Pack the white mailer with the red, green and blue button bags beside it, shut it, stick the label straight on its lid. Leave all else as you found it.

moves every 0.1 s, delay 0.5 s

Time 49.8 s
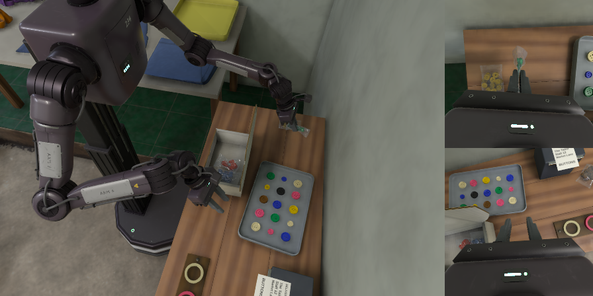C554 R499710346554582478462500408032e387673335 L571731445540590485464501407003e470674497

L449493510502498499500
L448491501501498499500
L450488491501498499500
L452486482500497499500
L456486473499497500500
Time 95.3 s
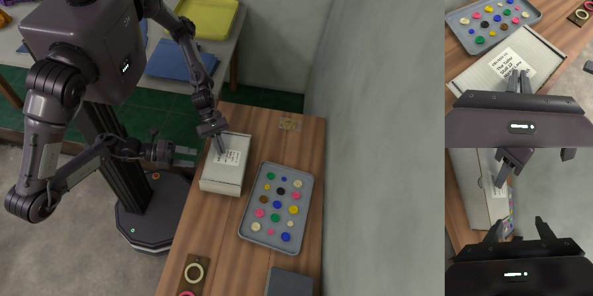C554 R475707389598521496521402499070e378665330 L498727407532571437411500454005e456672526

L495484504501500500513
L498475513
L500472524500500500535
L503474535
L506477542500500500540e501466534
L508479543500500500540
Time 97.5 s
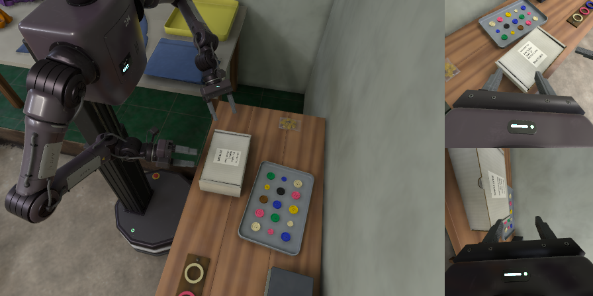C554 R475707389598521496521402499070e378665330 L501706436532571437411500454070e454645551

hold
hold
hold
hold
hold
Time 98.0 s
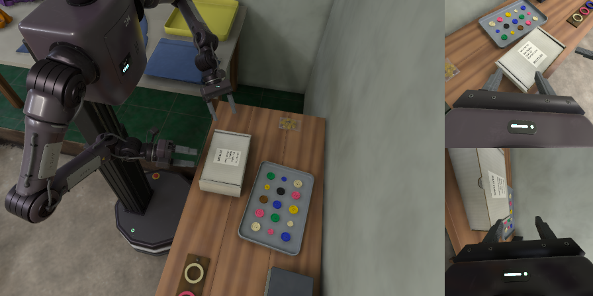C554 R475707389598521496521402499070e378665330 L501706436532571437411500454070e454645551

hold
hold
hold
hold
hold
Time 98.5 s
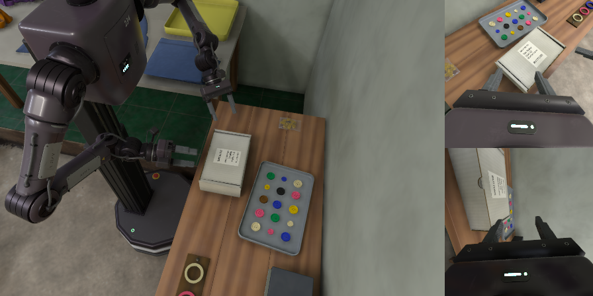C554 R475707389598521496521402499070e378665330 L501706436532571437411500454070e454645551

done
